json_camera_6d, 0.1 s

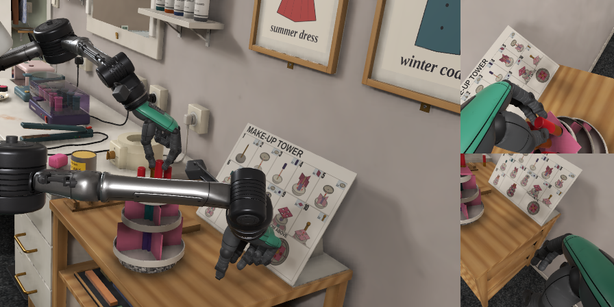R 0 189 944, -36 82 45, 54 -21 82, 38, tips 15 21 124, 23 74 125, 6 73 125, -10 40 66, -21 39 60. L -157 19 1240, -10 95 31, -99 -6 -15, 10, tips 15 -33 125, 24 -59 126, 7 -58 125, -10 -43 56, -22 -42 51. Base. Camera 1432, 11 -94 -32
{"right": {"position": [0.000, 0.189, 0.944], "rotation": [-0.763, -0.533, 0.366, 0.538, -0.211, 0.816], "gripper": 0.038, "thumb": [0.015, 0.021, 0.124], "index": [0.023, 0.074, 0.125], "middle": [0.006, 0.073, 0.125], "ring": [-0.010, 0.040, 0.066], "little": [-0.021, 0.039, 0.060]}, "left": {"position": [-0.157, 0.019, 1.240], "rotation": [0.121, 0.320, -0.940, -0.987, -0.059, -0.147], "gripper": 0.010, "thumb": [0.015, -0.033, 0.125], "index": [0.024, -0.059, 0.126], "middle": [0.007, -0.058, 0.125], "ring": [-0.010, -0.043, 0.056], "little": [-0.022, -0.042, 0.051]}, "base": [0.000, 0.000, 0.000]}

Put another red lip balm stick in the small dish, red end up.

{"right": {"position": [-0.001, 0.189, 0.945], "rotation": [-0.764, -0.532, 0.366, 0.538, -0.211, 0.816], "gripper": 0.038, "thumb": [0.015, 0.020, 0.124], "index": [0.023, 0.074, 0.125], "middle": [0.006, 0.073, 0.125], "ring": [-0.010, 0.040, 0.066], "little": [-0.021, 0.040, 0.060]}, "left": {"position": [-0.158, 0.022, 1.243], "rotation": [0.123, 0.304, -0.945, -0.988, -0.055, -0.146], "gripper": 0.000, "thumb": [0.017, -0.042, 0.123], "index": [0.023, -0.052, 0.124], "middle": [0.006, -0.055, 0.124], "ring": [-0.011, -0.042, 0.057], "little": [-0.022, -0.041, 0.051]}, "base": [0.000, 0.000, 0.000]}
